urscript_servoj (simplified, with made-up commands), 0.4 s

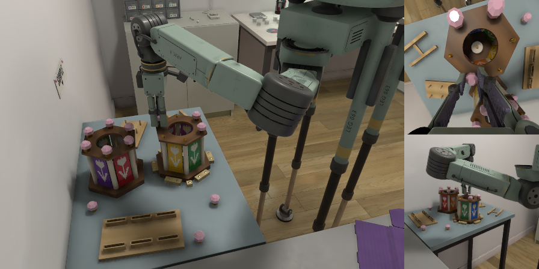R joints -31 105 73 116 69 99 132, 581 -203 158, 0 0 -100, 66 76 0, 23. Torso joints 618. Base. Camera 958 420 617, -53 -61 -59, -76 66 -1
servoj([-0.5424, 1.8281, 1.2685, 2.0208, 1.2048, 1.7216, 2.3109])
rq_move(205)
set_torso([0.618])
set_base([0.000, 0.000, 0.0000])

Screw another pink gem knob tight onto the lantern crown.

servoj([-0.5434, 1.8212, 1.2638, 2.0188, 1.2027, 1.7233, 2.3630])
rq_move(255)
